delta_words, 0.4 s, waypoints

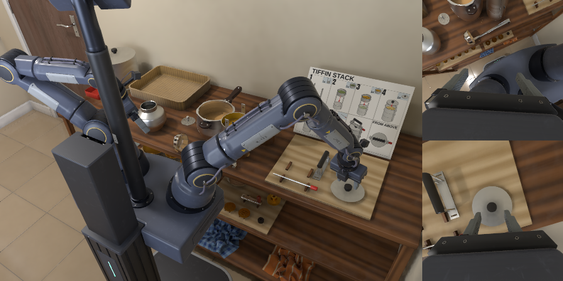R 429 934 868, 23 95 22, 70 0 -71, 52. L -297 688 975, 33 93 18, 48 0 -88, 110. Base. Camera 1012, -4 63 77, 100 7 0

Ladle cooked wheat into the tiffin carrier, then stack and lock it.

R right 12 down 43 away 14 tipaway 0 L right 0 tipaway 0 B500500500
